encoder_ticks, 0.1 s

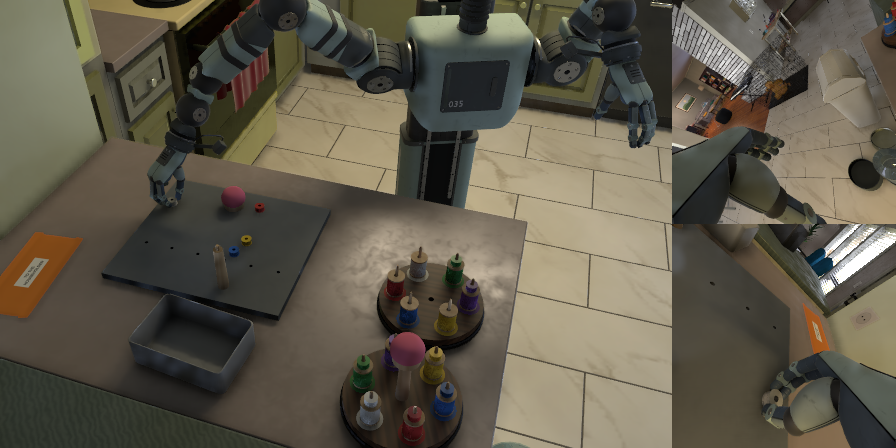R joints 154 39 -75 98 -30 0 -12, 264 -687 32, 0 0 -100, 65 -76 0, 14, tips 13 25 104, 20 52 105, 5 52 106, -8 34 54. L joints 169 23 49 111 67 -28 2, 446 166 280, 0 0 -100, -96 -29 0, 81, tips 13 10 103, 18 -89 104, 3 -89 105, -11 -90 102. Torso joints 718. Base. Camera 1383 -436 910, -75 7 -66, 9 100 0
3797,2493,1193,3164,1703,2043,1906,14,13,25,104,20,52,105,5,52,106,-8,34,54,3973,2305,2602,3315,2807,1735,2066,81,13,10,103,18,-89,104,3,-89,105,-11,-90,102,718,0,0,2048

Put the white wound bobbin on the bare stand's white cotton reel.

3808,2441,1190,3201,1695,2030,1904,0,14,32,102,19,46,105,5,47,104,-8,34,52,3973,2306,2601,3315,2807,1736,2066,81,13,10,103,18,-89,104,3,-89,105,-11,-90,102,718,0,0,2048
